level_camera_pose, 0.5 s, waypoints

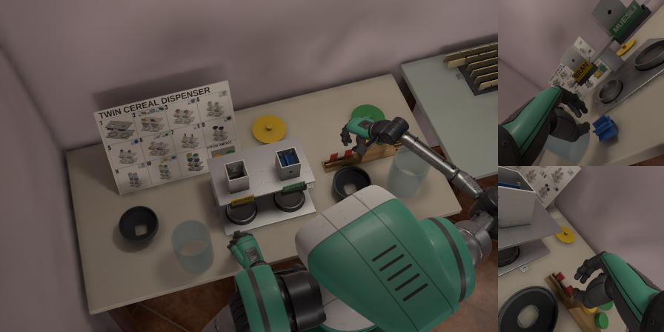R 285 1550 977, -6 100 1, -62 -5 79, 15, tips 15 32 124, 24 61 125, 7 62 125, -10 40 66, -21 39 59. L -59 1615 668, -37 84 39, 27 50 -82, 16, tips 15 -32 125, 24 -62 126, 6 -62 126, -10 -40 66, -21 -39 60. Base. Camera 2464, -2 86 50, 100 2 0
R571888494494600501438495579015t500500500i500500500m500500500r500500500l500500500 L485904417463584539527550418016t500500500i500500500m500500500r500500500l500500500 B500500500

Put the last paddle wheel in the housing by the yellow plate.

R571887494i500499500 L486915418464584540527550418016
